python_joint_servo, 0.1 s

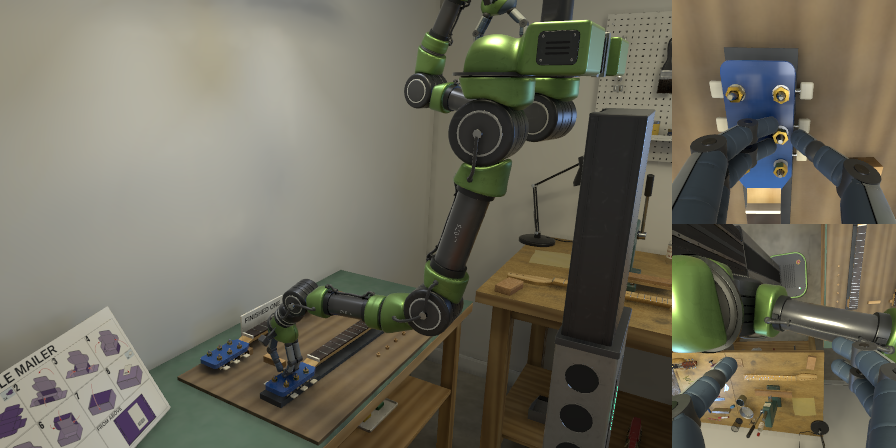R joints 14 93 114 9 104 -9, 222 -274 1747, -17 4 -98, 99 0 -17, 90, tips 0 -54 146, 12 53 147, -12 53 147. L joints 1 7 79 8 -46 168, 578 219 926, 0 -1 -100, 99 -12 0, 12, tips 0 15 146, 12 -14 147, -12 -14 147. Torso joints 836. Base. Camera -215 1189 1672, 53 -81 -27, -84 -55 1
right.servo_j([0.249, 1.618, 1.992, 0.163, 1.812, -0.152])
right.gripper.move(0.090)
right.move_thumb(0.000, -0.054, 0.146)
right.move_index(0.012, 0.053, 0.147)
right.move_middle(-0.012, 0.053, 0.147)
left.servo_j([0.021, 0.129, 1.376, 0.135, -0.810, 2.940])
left.gripper.move(0.012)
left.move_thumb(0.000, 0.015, 0.146)
left.move_index(0.012, -0.014, 0.147)
left.move_middle(-0.012, -0.014, 0.147)
torso.move(0.836)
base.move(0.000, 0.000, 0.000)

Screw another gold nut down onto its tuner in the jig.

left.servo_j([0.021, 0.129, 1.379, 0.135, -0.814, 2.940])
left.gripper.move(0.007)
left.move_thumb(0.000, 0.011, 0.146)
left.move_index(0.012, -0.011, 0.147)
left.move_middle(-0.012, -0.010, 0.147)
